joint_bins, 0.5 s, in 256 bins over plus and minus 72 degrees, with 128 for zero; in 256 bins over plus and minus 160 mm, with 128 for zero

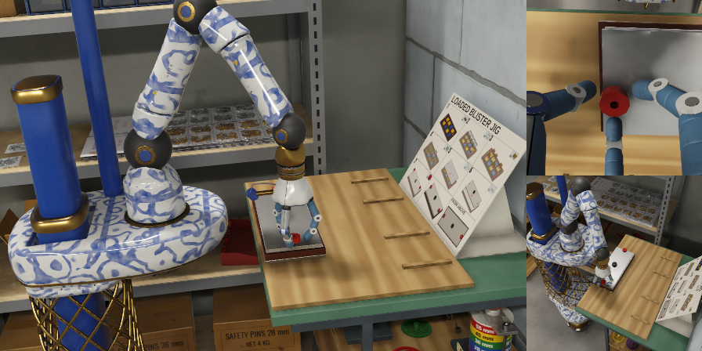R joints 5 20 -24 128 13 34 -99, 372 -150 70, -1 0 -100, 48 88 0, 41, tips 0 -28 147, 25 14 147, -25 14 147. Torso joints 543. Base. Camera 195 -1430 766, 8 92 -39, 99 -12 -6

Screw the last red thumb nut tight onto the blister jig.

152 126 154 128 114 127 38 49 128 135 128 122 124 128 134 125 128 128 128 128 128
